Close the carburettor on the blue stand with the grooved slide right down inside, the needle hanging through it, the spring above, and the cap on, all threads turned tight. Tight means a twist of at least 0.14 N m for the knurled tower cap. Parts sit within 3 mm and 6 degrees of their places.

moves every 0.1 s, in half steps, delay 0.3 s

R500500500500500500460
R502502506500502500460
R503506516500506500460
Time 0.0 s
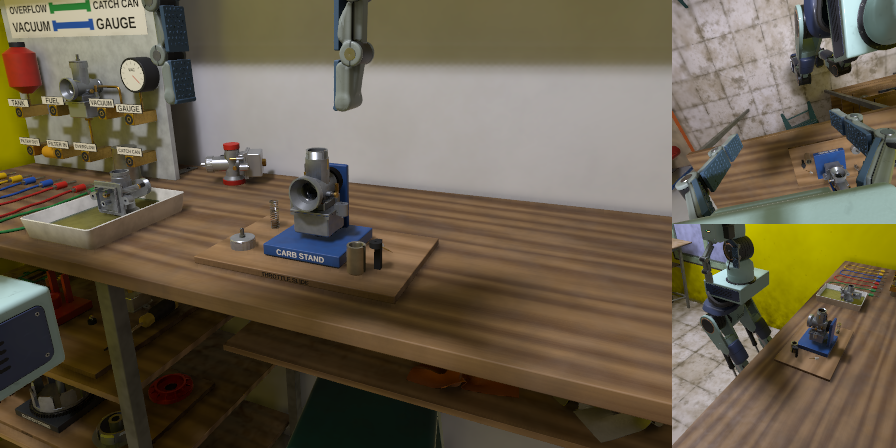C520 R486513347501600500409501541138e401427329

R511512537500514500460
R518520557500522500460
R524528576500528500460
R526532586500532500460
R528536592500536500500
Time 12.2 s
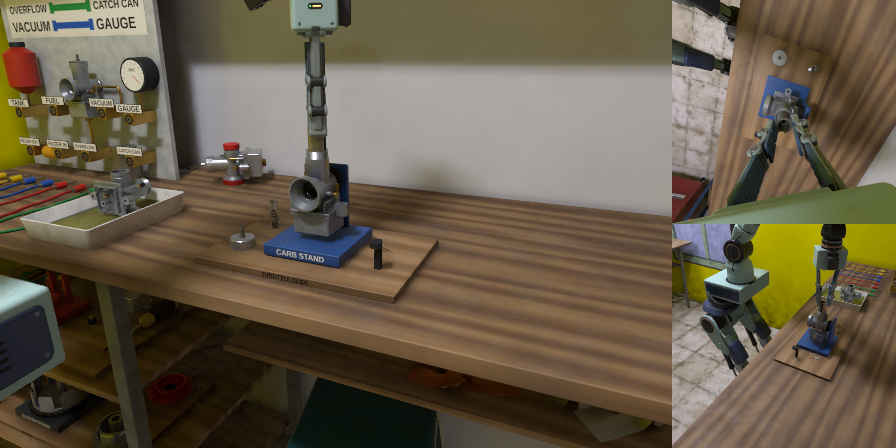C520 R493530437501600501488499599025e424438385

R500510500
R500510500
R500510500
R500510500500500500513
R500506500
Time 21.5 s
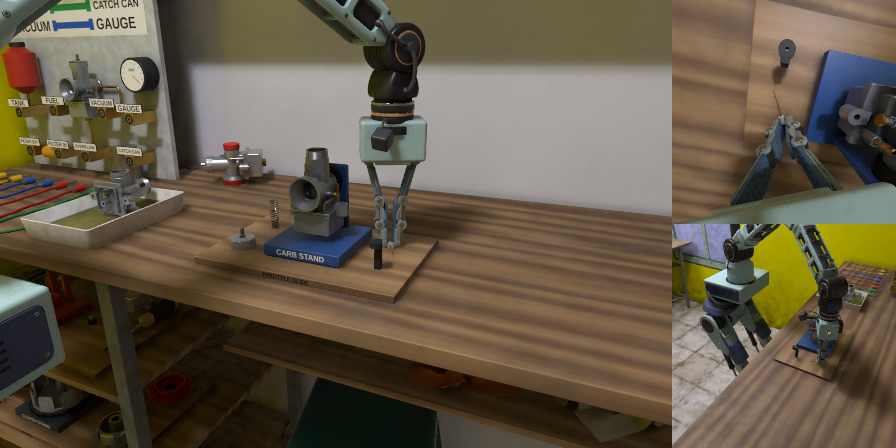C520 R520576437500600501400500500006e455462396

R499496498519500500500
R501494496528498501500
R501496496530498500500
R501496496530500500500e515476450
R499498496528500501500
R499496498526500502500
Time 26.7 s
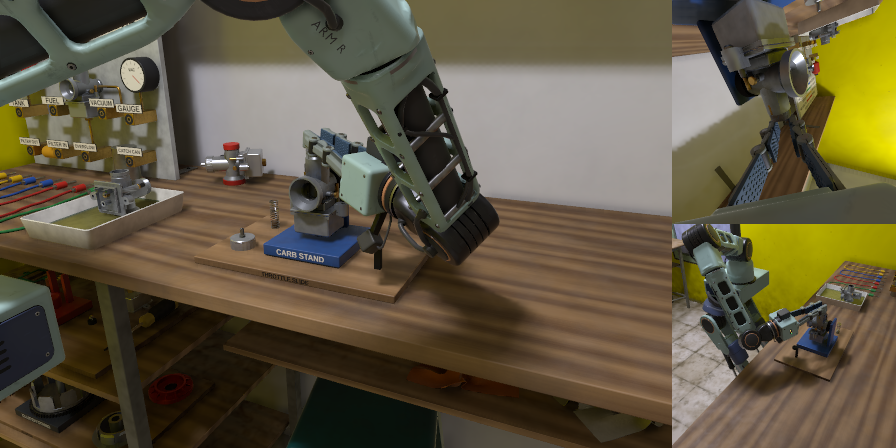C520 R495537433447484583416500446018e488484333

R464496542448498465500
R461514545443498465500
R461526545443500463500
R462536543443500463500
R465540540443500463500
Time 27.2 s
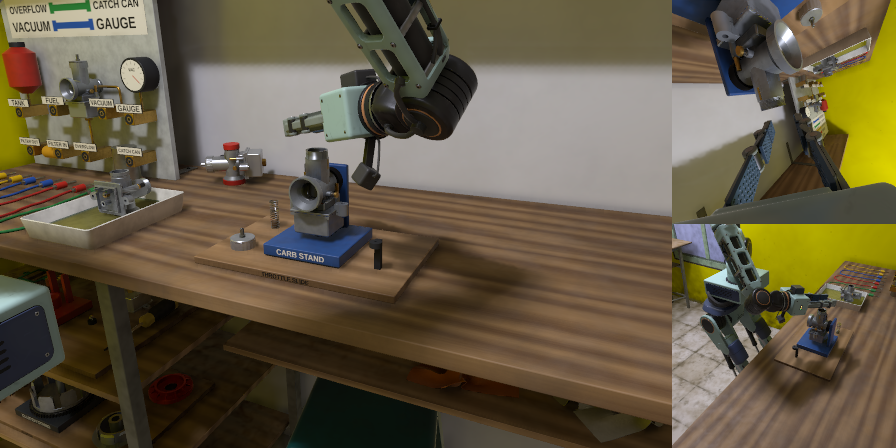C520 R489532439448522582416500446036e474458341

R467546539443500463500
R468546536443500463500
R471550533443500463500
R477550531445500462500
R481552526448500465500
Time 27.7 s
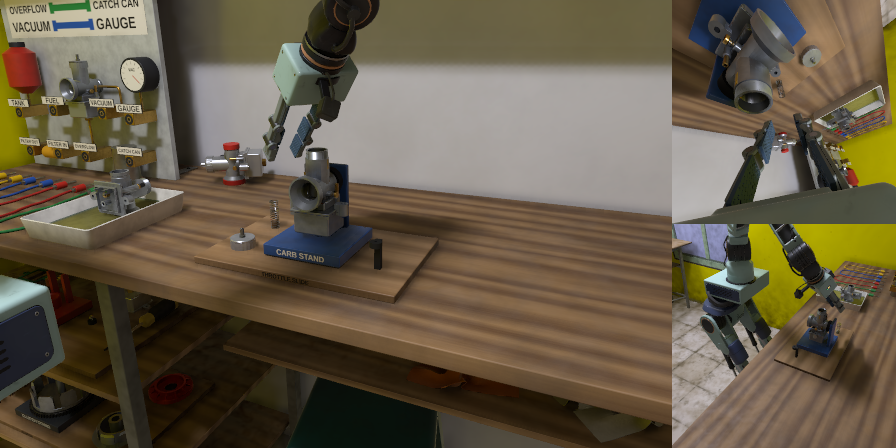C520 R479542451464576555416499446036e452441361

R485548518453502470500
R491538510464502476500
R495524504478500484500
R500512500489500491500
R500504500497500497500
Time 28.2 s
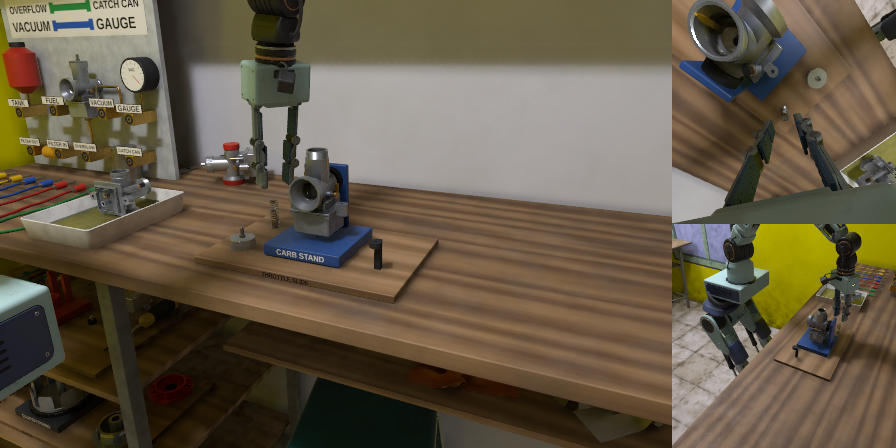C520 R473556459495600507416499446036e439443385

hold
hold
R498504501
R496510501
R496518501
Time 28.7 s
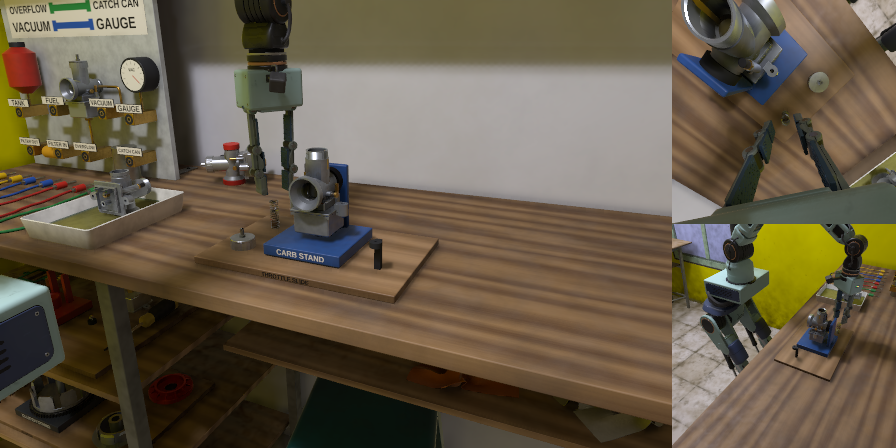C520 R472558460500600500416500446036e437446391

R497524503502500499500
R497526503
R498522501
R499516498
R500508500
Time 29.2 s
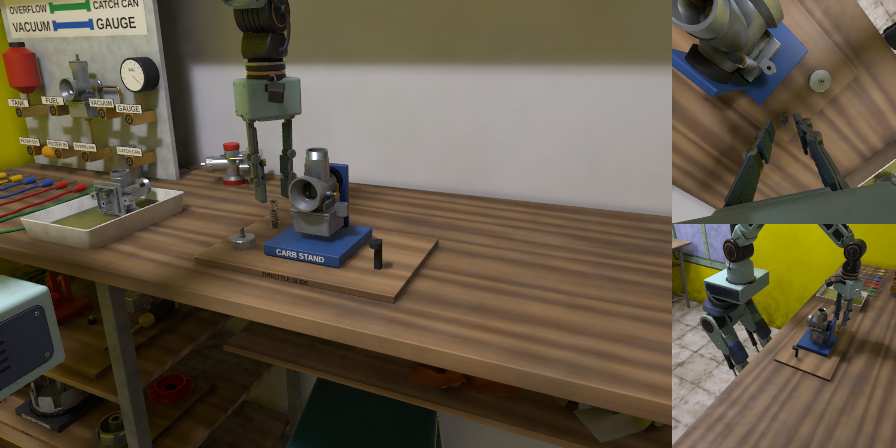C520 R472563460500600500416500446036e437447392

hold
hold
R500500500500500500474
hold
hold
hold
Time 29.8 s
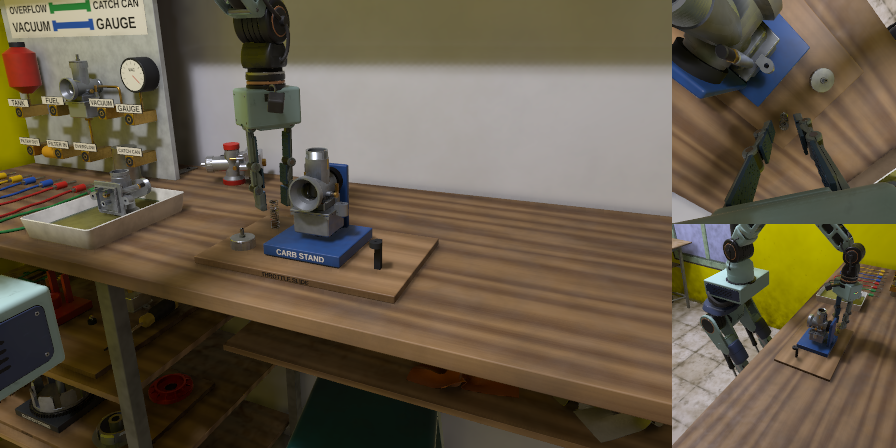C520 R471565460500600500416500446036e438448394

hold
hold
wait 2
R500494500
R500486500
R500470500
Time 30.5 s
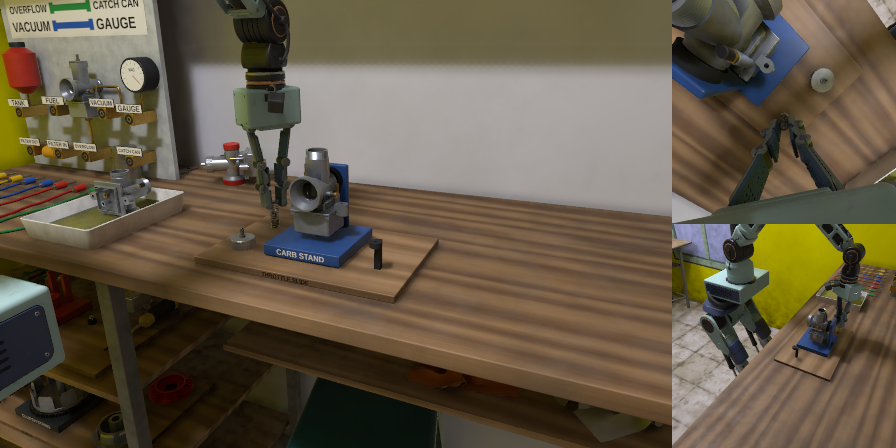C520 R471565460500600500416500446015e438448394

R501454497
R507434491
R514420485
R521412476
R529408467
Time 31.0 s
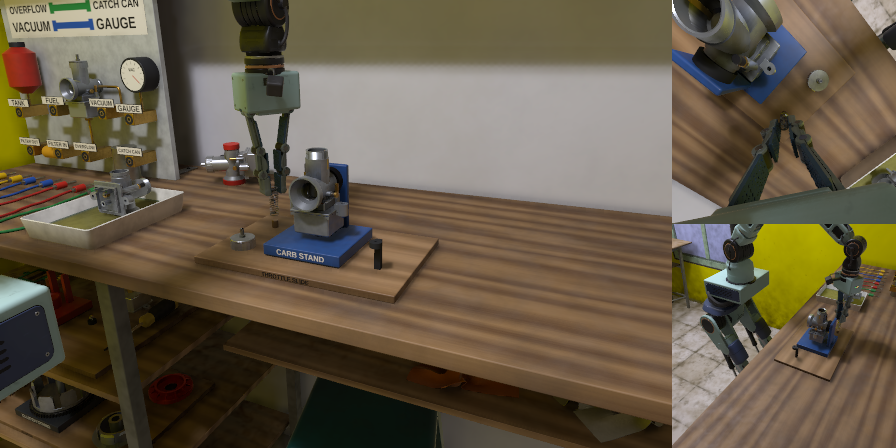C520 R472557460500600501416501446015e436446391

R534410458
R539418453
R546424448
R549434445
R547460446
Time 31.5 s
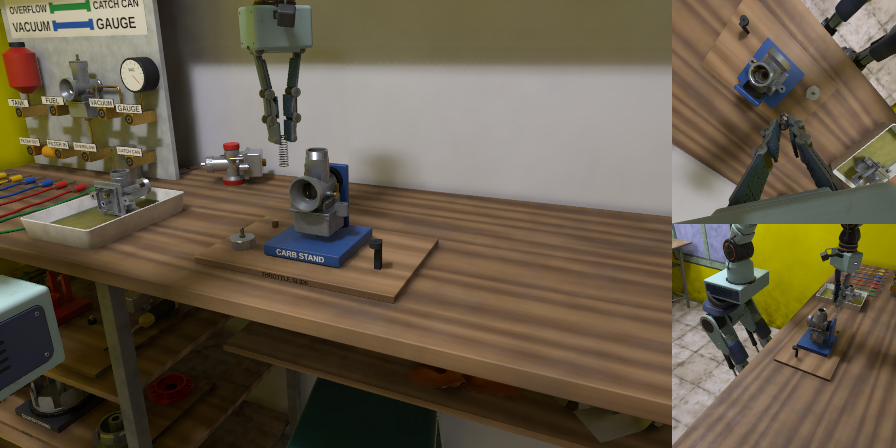C520 R479533451500600501416501446015e433438381

R541486454
R527506469
R515514482
hold
R502504499
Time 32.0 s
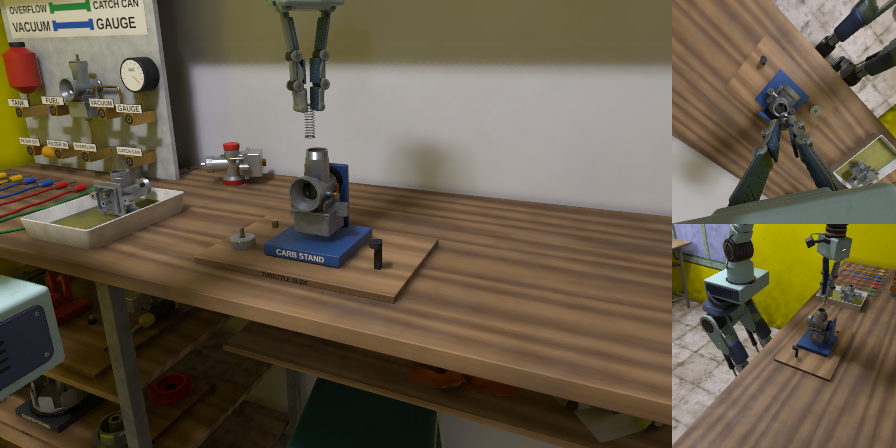C520 R491522438500600501416501446015e433435372

hold
hold
hold
R501504502
R503508503
R503510501
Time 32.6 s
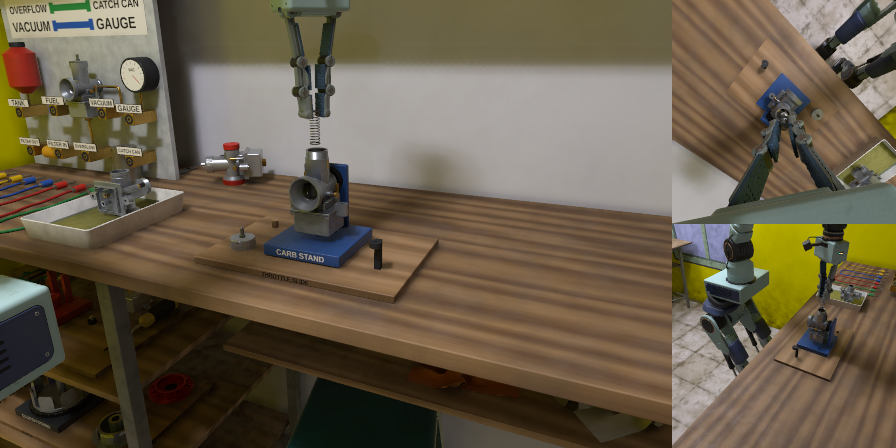C520 R492524436500600500416501446015e434435372

R500510500
R500510500
R500510500
R500510500
R500510500
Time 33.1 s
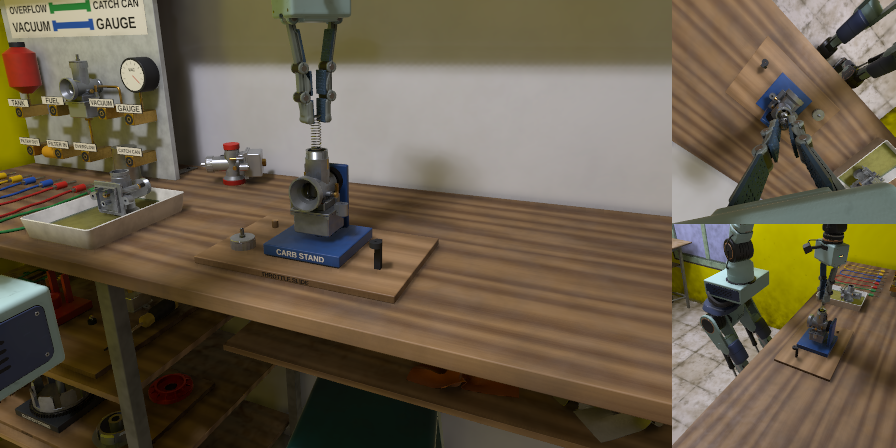C520 R492526437500600500416501446015e434435373

R500510500
R500512500
R500512500
R500510500
R500510500
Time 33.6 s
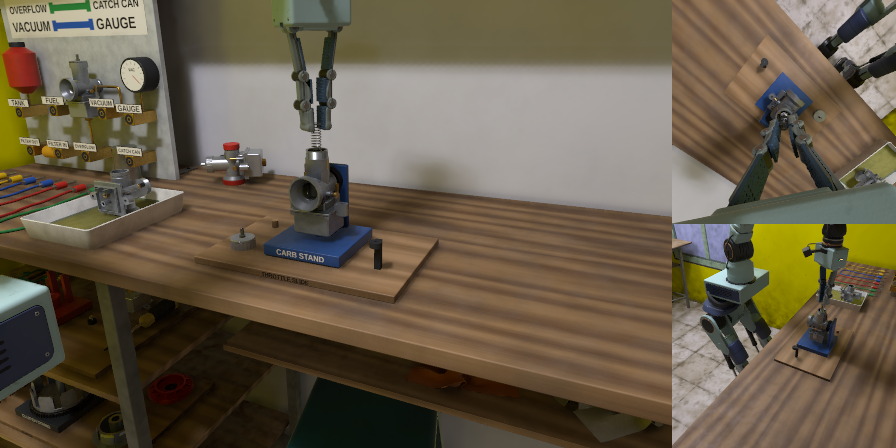C520 R492529437500600500416501446015e435436373

R500510500
R500510500
R500510500
R500510500
R500510500
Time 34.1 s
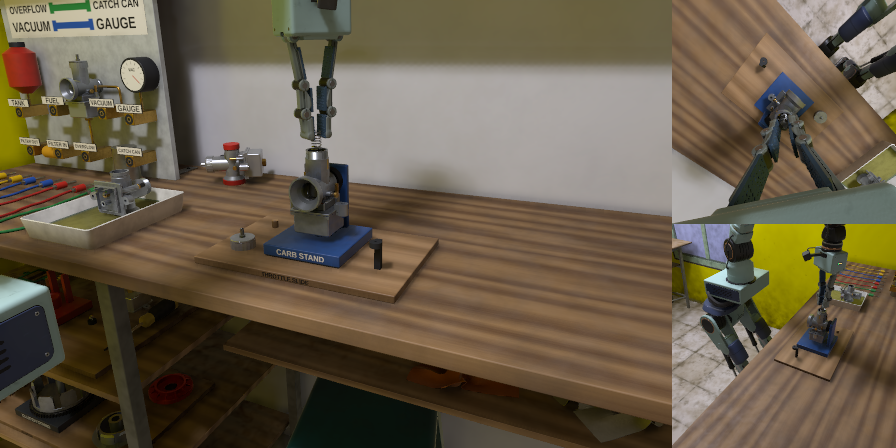C520 R492532437500600500416501446015e435436374

R500510500
R500510500
hold
R500502500
hold
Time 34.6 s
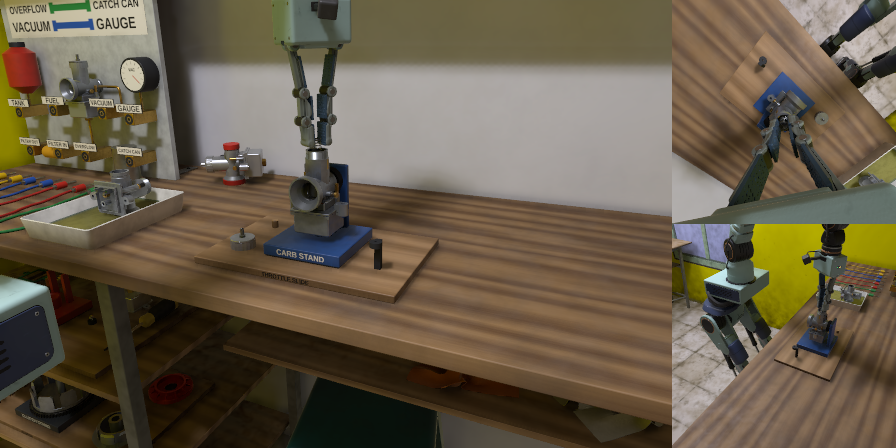C520 R492534437500600500416501446015e436437374

hold
R500500500500500500513
hold
hold
hold
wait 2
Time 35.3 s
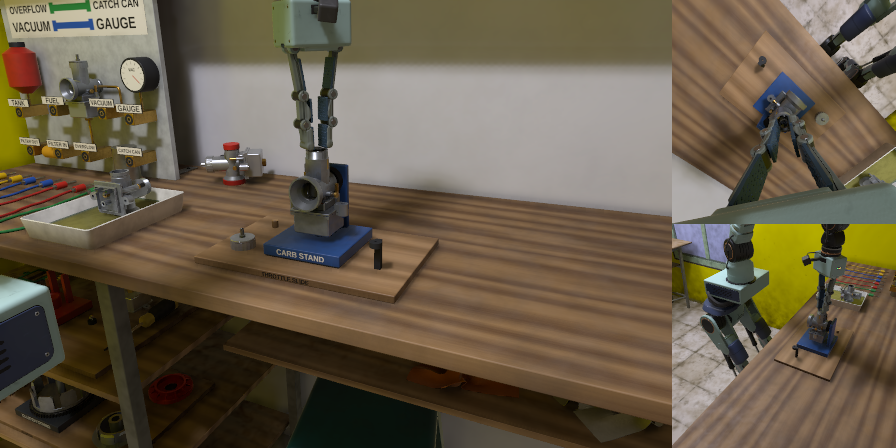C520 R492535437500600500416501446019e436437374

R498492501500498500500
R494484500500496500534
R479478501500488500500
R463478502500478500500
R442496503500470500500
R427520504500464500500
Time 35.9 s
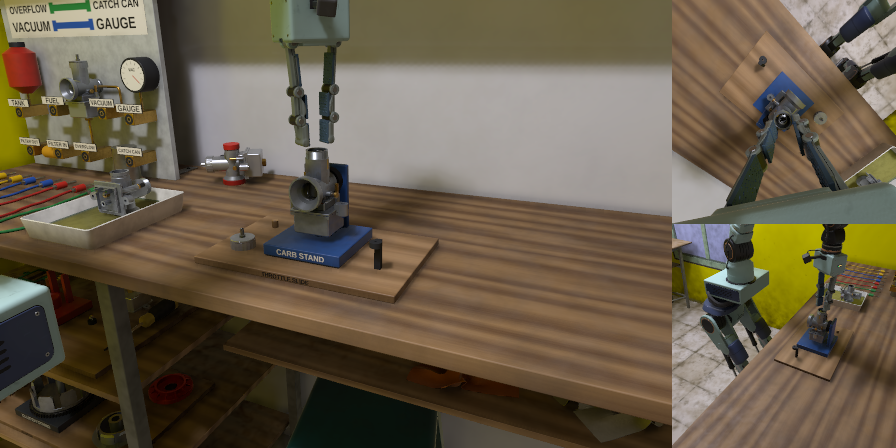C520 R491533437500600500417501444032e435436374

R424548505500462500500
R428566506500462500500
R436578505501462502500
R444584504501462502500
R459582504500466500500
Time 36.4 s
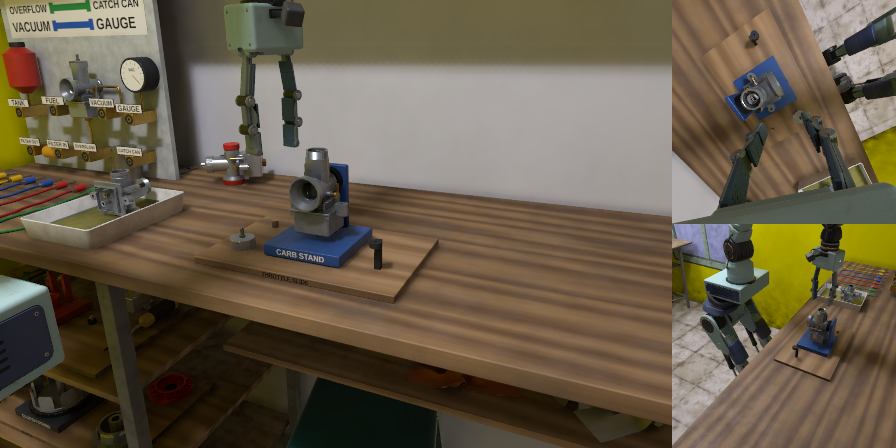C520 R474538438501600501438501422063e429433370

R469574502500470500500
R482556502500478500500
R492536501500486500500
R496514499
R500504500
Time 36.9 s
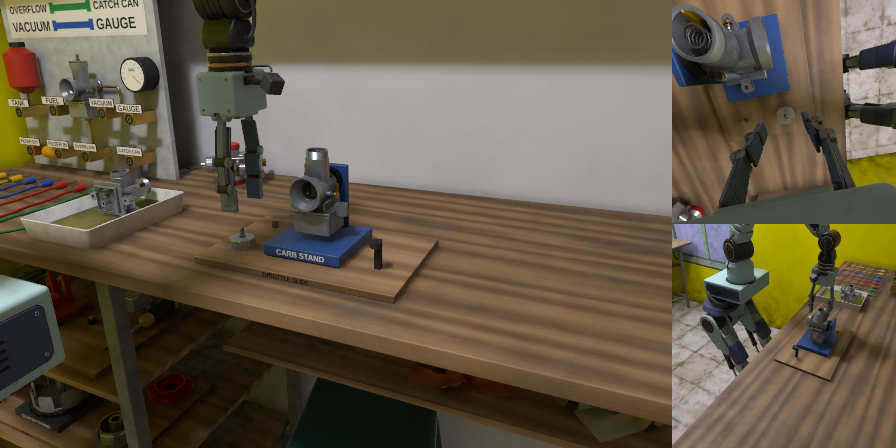C520 R462559439500600501466501406063e430435375

hold
hold
hold
hold
R499506498
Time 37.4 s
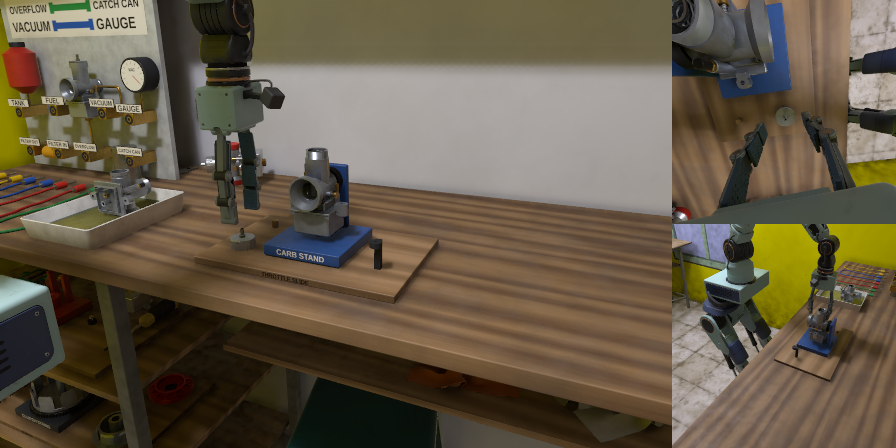C520 R461562439500600501469501405062e432436377

R497516499
R497530499
R500540500
R500544500501498502500
R500538500
R500526500500500500500
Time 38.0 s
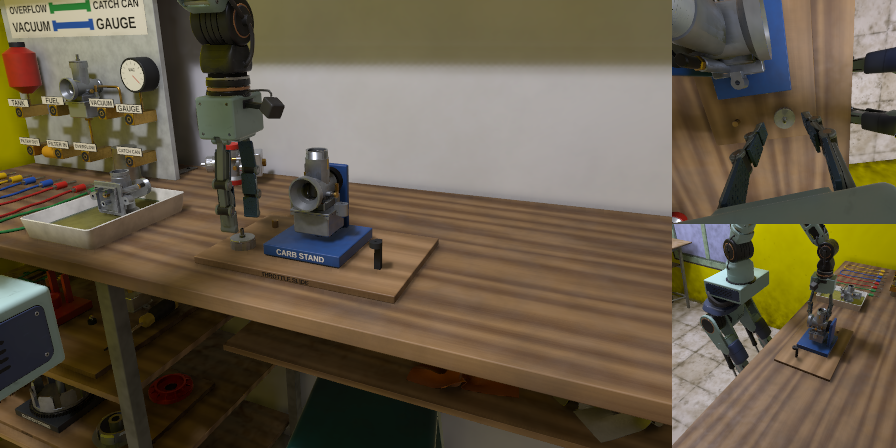C520 R461567439500600501469501405062e433437378

R500512500
R500504500
hold
R500500500500500500467
hold
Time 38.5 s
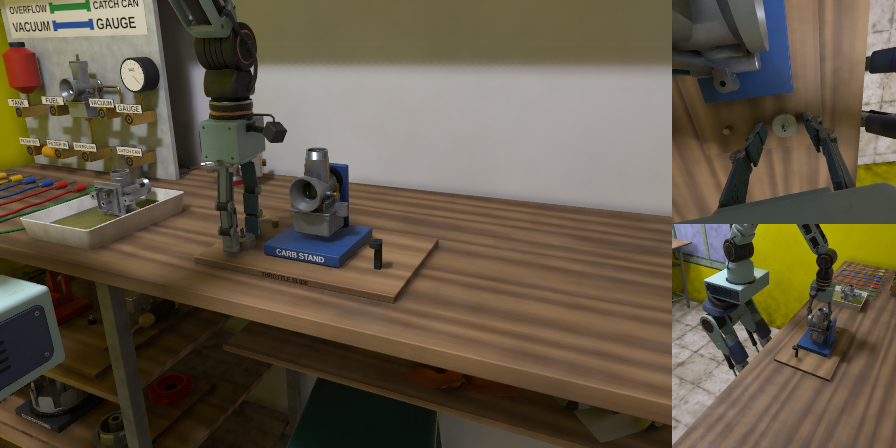C520 R461574439500600501470501405063e436440382

hold
hold
hold
hold
hold
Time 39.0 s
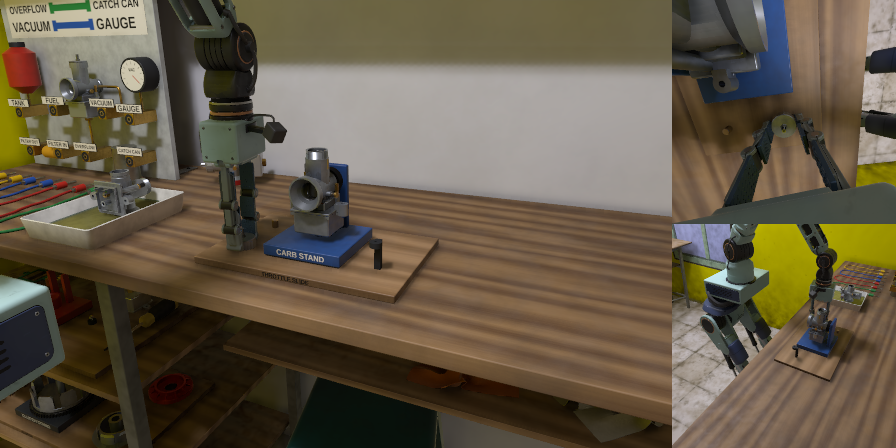C520 R461574439500600501470501405039e436440382

hold
R500494500
R500484500500498500500
R502462499500490500500
R504442499500478500500
R508422497500466500500
R512410498500456500500
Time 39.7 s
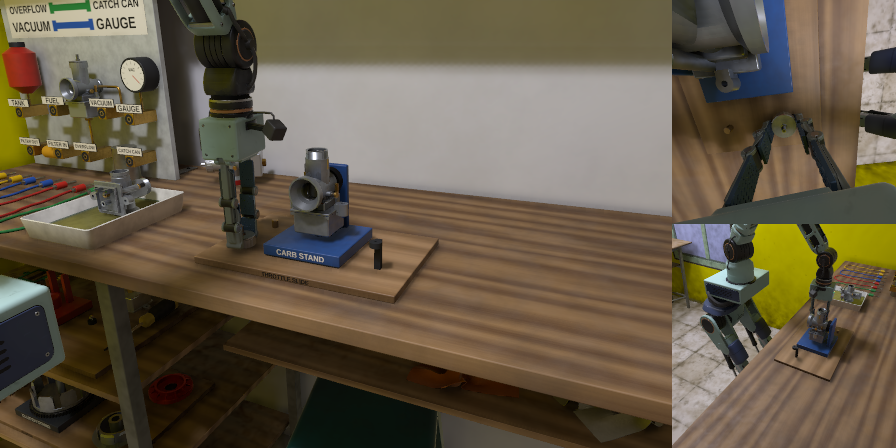C520 R461573439500600501470501404039e436440382

R523404498500452500500
R533402497498448501500
R545410495498448501500
R557418495500448500500
R572434494500448500500
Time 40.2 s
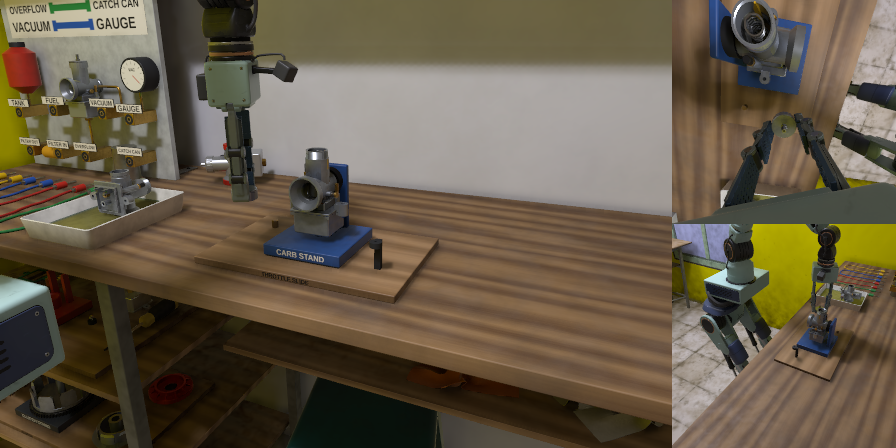C520 R464551438501600501504501400039e431434371

R580452493498448501500
R579480496498452501500
R570502495500458500500
R547514496502470499500
R527516499502482499500
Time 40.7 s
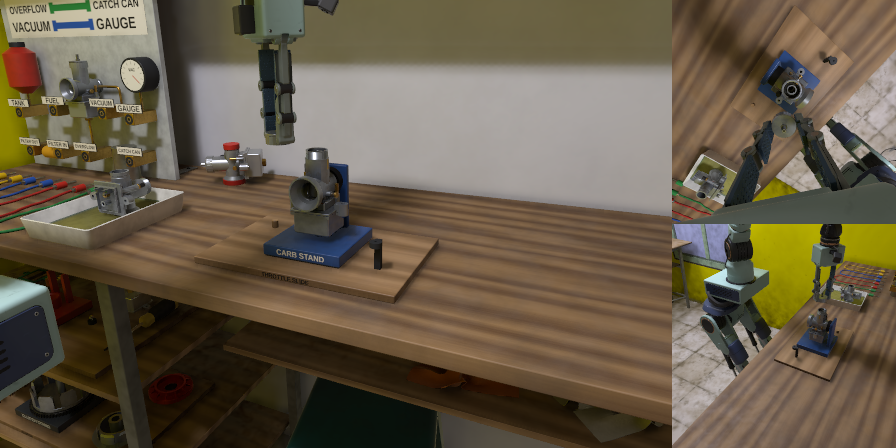C520 R481531437500600501550501414039e434433366

R511510501499492498500
hold
hold
hold
hold
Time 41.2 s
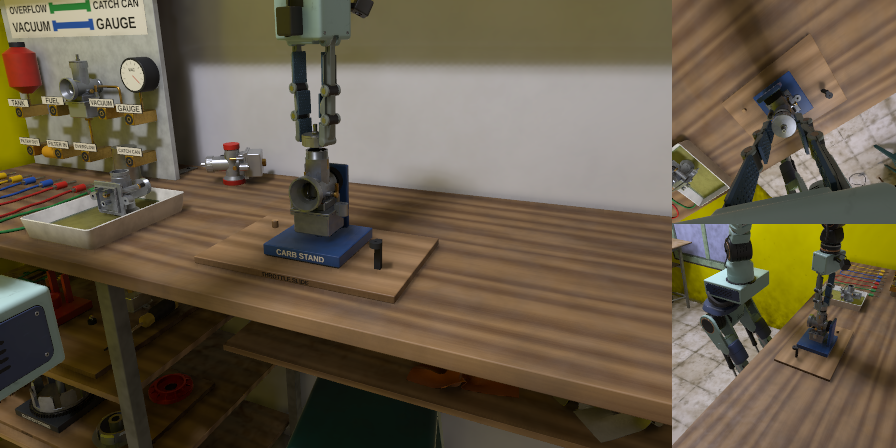C520 R492533436500600501570501429039e442437368

R501502502
R501502504
R501504504
R501506502
R500508500
R500508500
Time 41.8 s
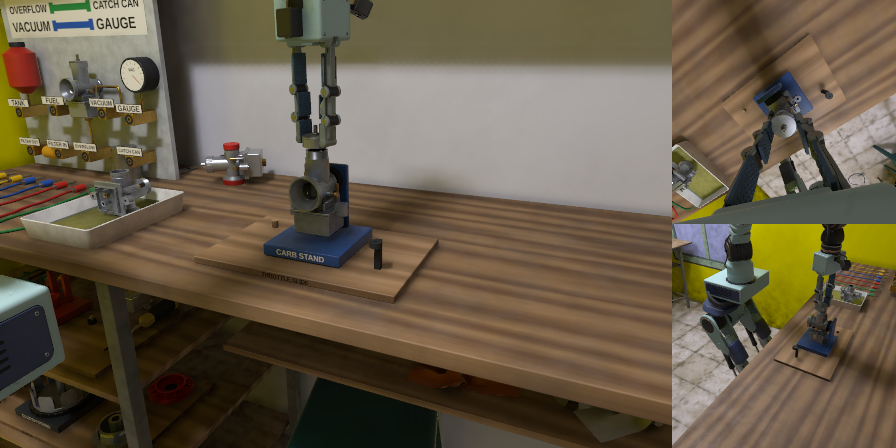C520 R492533436500600501570501428039e442437368

R500508500
R500508500
R500508500
R500506500
R500506500
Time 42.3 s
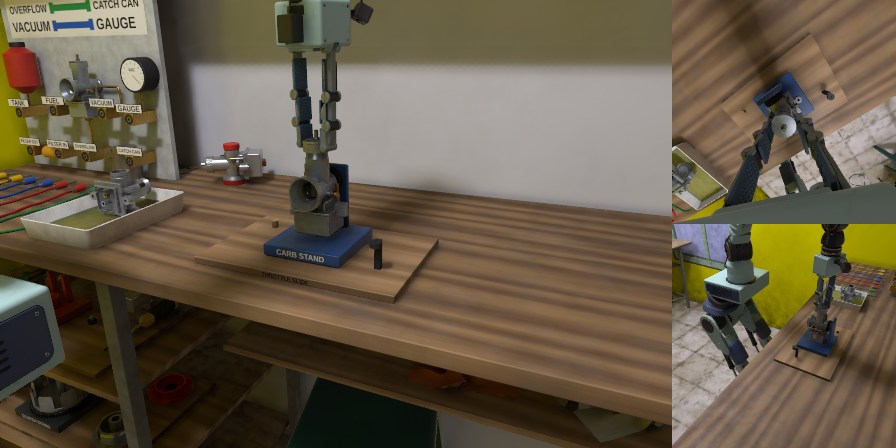C520 R492535437500600501570501428039e443438368

R500506500
hold
R500500500
hold
hold
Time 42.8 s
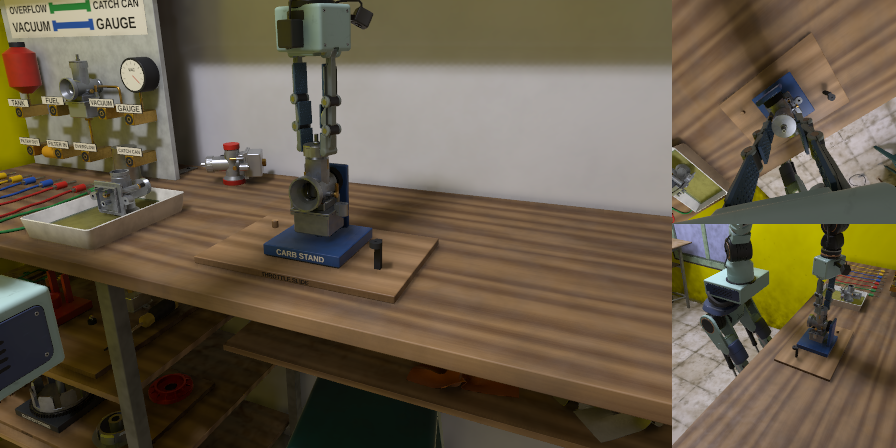C520 R492536437500600501570500428039e443438369

hold
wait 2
R500500500502524499500
R500500500503554501500
R500500500503578501500
R500500500501594502500
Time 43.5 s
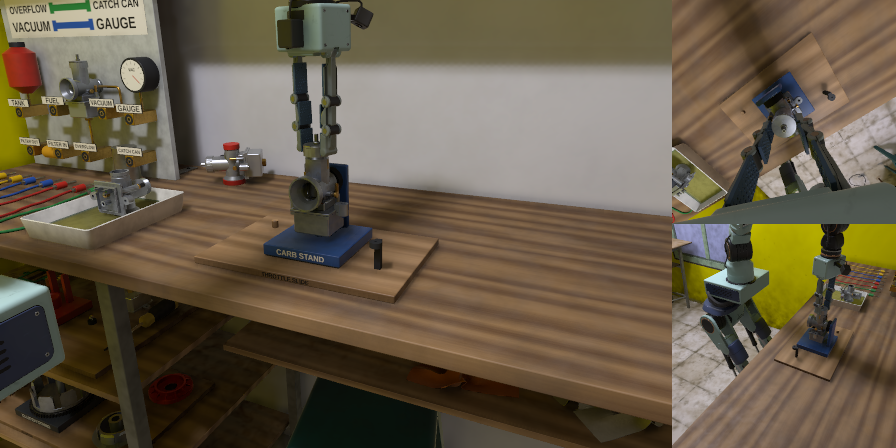C520 R492536437500600501568501427039e443438369

R498500501501600502500
R498500501503604501500
R498500501503604501500
R498500501501604502500
R498500501501604502500
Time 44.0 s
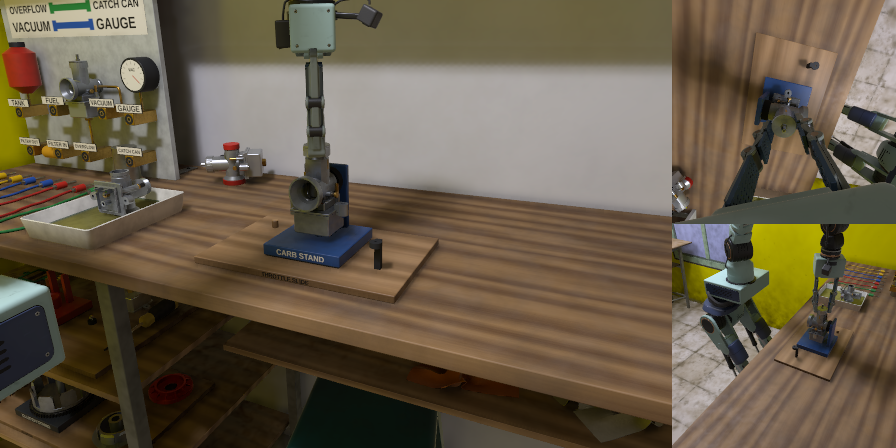C520 R492537437500600501494501400039e440437371

R498500501501604502500
R498500501501602502500
R498500501501602502500
R498500501501604502500
R498500501501604502500
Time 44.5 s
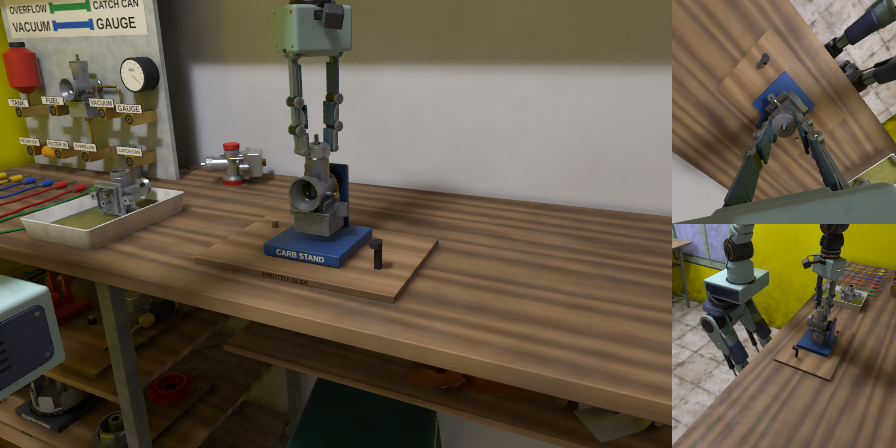C520 R492537437500600501414501448039e437437374

R498500501501604502500
R498500501501600502500
R498500501501574504500
R498500501501548504500
R498500501501536504500
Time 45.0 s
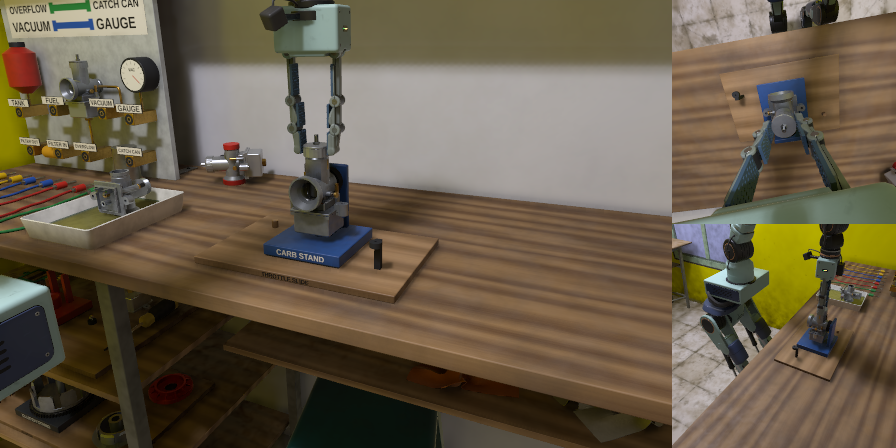C520 R492537437500600502405500533039e433437377

R498500501501534504500
R498500501501534502500
R498500501501538502500
R498500501501564504500
R498500501501588504500
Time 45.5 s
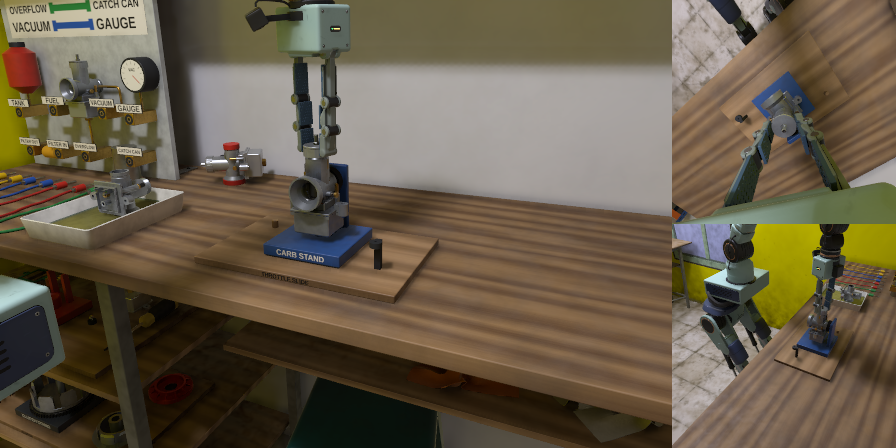C520 R492537437500600501433499574039e432437378

R498500501501600504500
R498500501501602502500
R498500501501604502500
R498500501501604502500
R498500501501604502500
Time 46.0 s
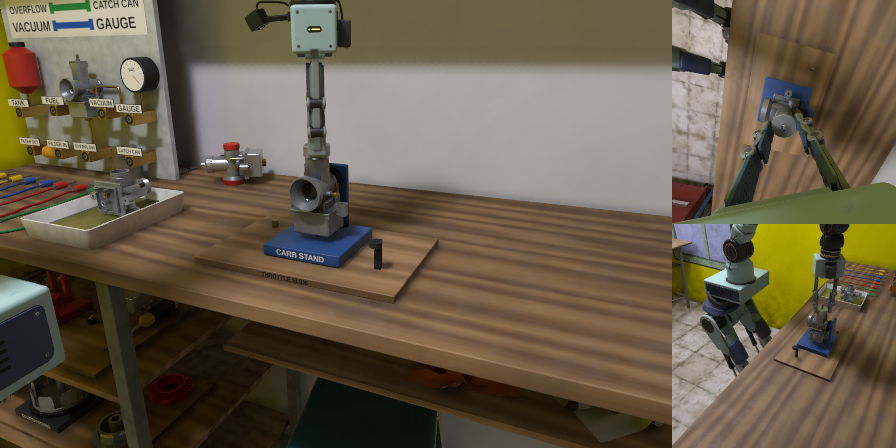C520 R493537437500600501502499600039e430437381

R498500501501604502500
R498500501501604502500
R498500501501602502500
R498500501499602504500
R498500501499602504500
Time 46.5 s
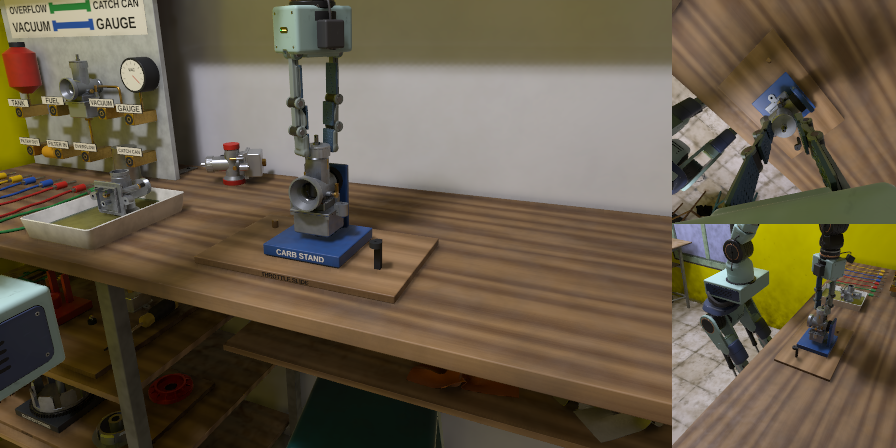C520 R493537436500600502584499554039e426438384

R498500501499604504500
R498500501499600504500
R498500501499586504500
R498500501499566503512
R498500501499538503500
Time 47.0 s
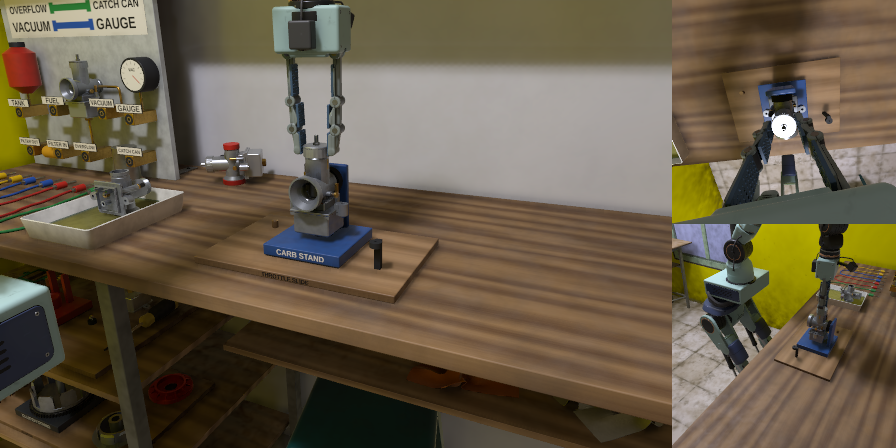C520 R492537436501600502592500461039e422439388

hold
hold
hold
hold
hold
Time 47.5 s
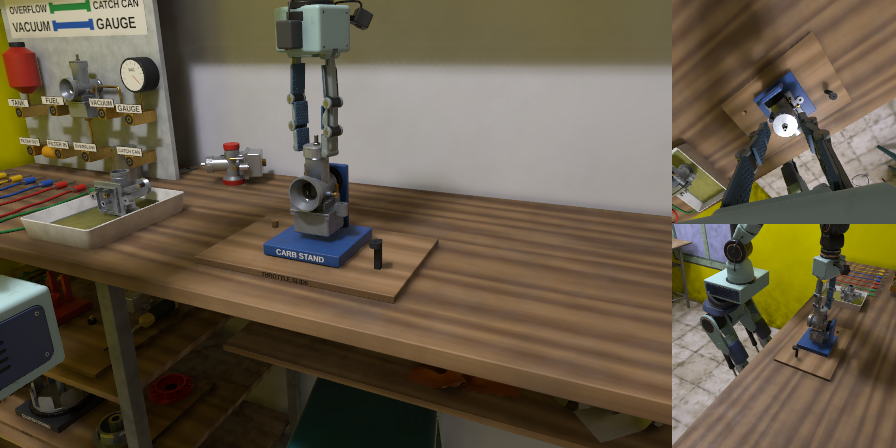C520 R492537437500600501569501428051e420441392

R500500500502474499500
R500500500502446499500
R500500500500422500500
R501500502499404498500
R500500500501398497500
R500498500502396499500
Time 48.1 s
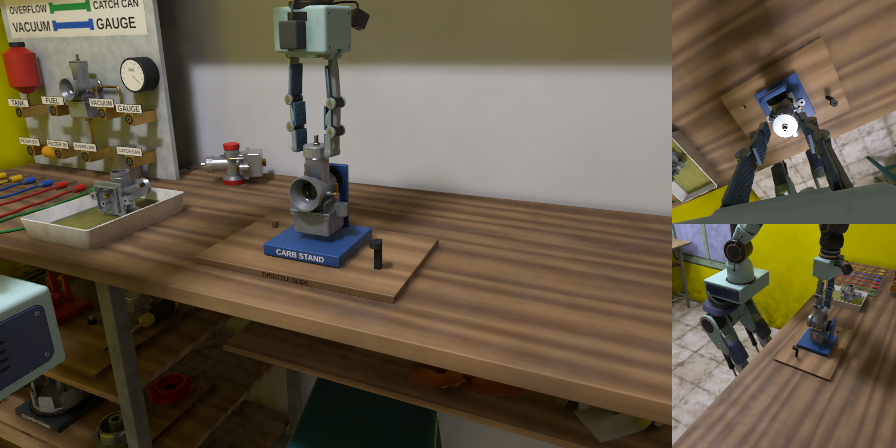C520 R492537436500600502582501443051e421440390

R502500499500398500500
R500500500502396499500
R500500500502396499500
R500500500501396497500
R500500500499398498500
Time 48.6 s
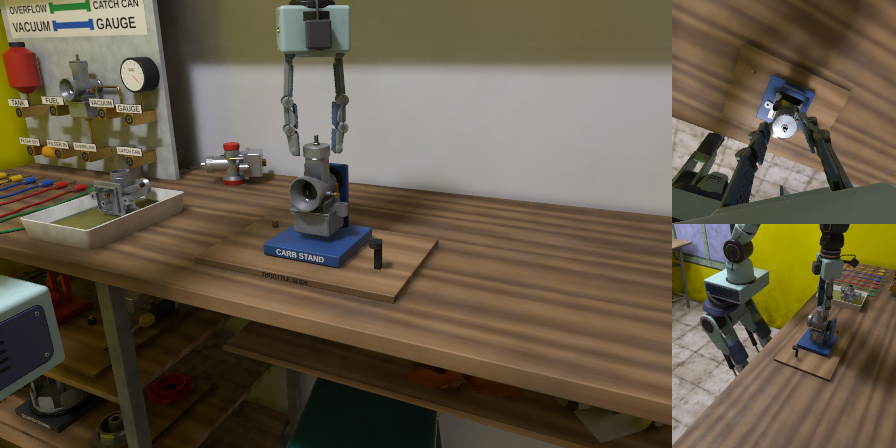C520 R492537437500600501595500532051e425439386

R499500498500396500500
R500500500500396500500
R500500500502396499500
R500500500502398499500
R502500499499396498500
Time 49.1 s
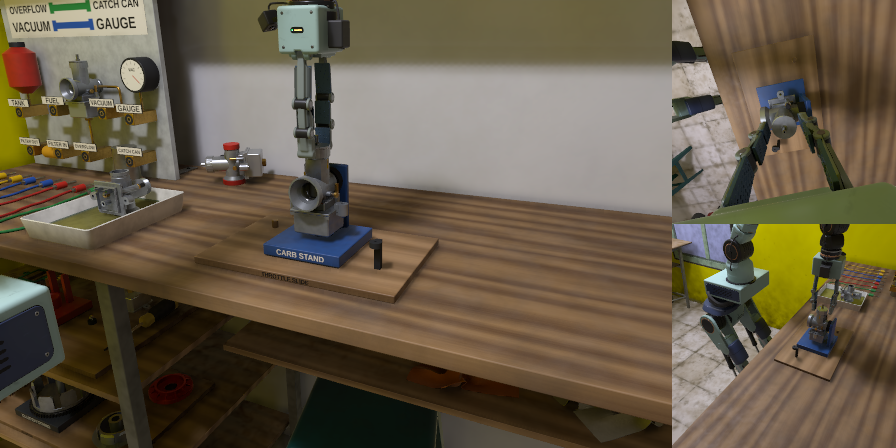C520 R492537437500600501527499596051e429437382

R500500500499396498500
R498500501500396500500
R499500498500396500500
R500500500500398500500
R500500500502398499500
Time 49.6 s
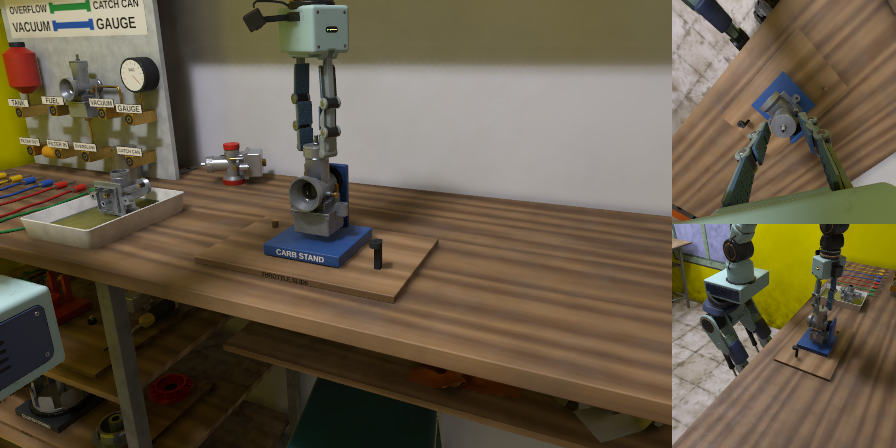C520 R492537437500600501436499577051e432437378

R500500500502396499500
R500500500499396498500
R500500500499396498500
R500500500500398500500
R502500499500398500500
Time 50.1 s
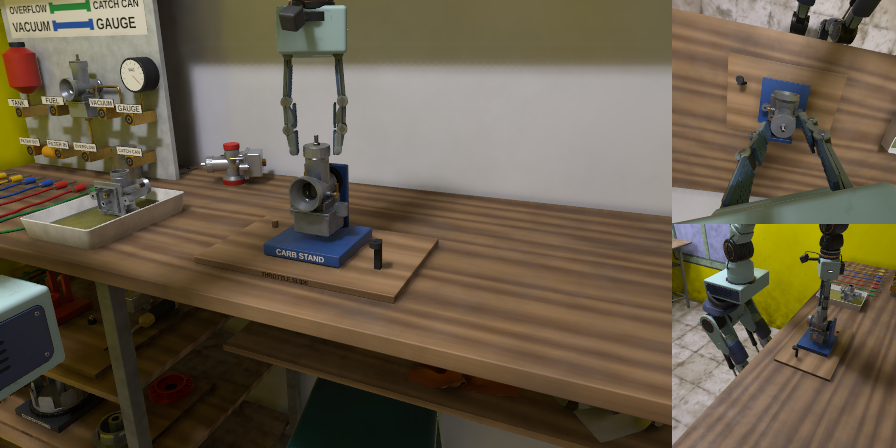C520 R492537437500600502400500500051e435437375

R502500499500398500500
R500500500502398499500
R500500500502396499500
R500500500500396500500
R500502500499398498500
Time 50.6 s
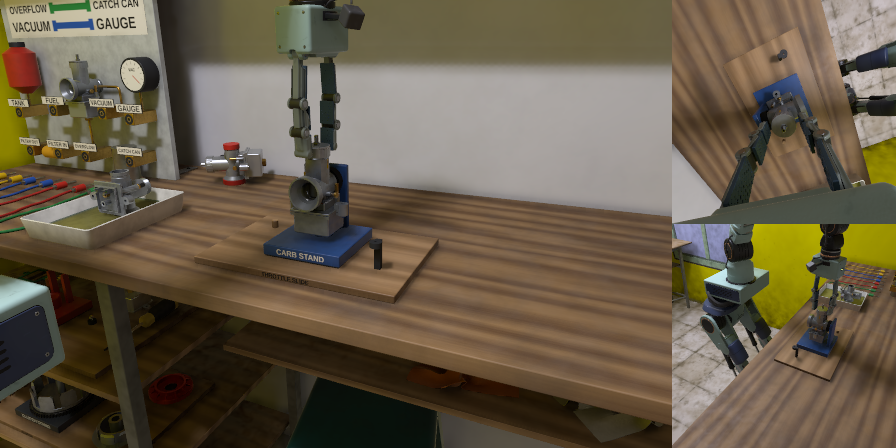C520 R492537437500600501452501412051e439437372

R500502500501398497500
R500500500500412500500
R500500500500434500500
R500500500500462500500
hold
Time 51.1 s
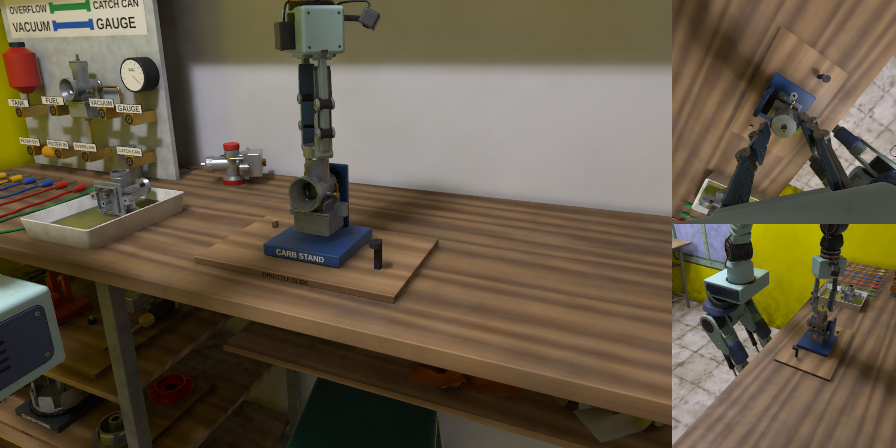C520 R492537437500600502545501411051e442437369

hold
R501500502500500500478
hold
R500500500
hold
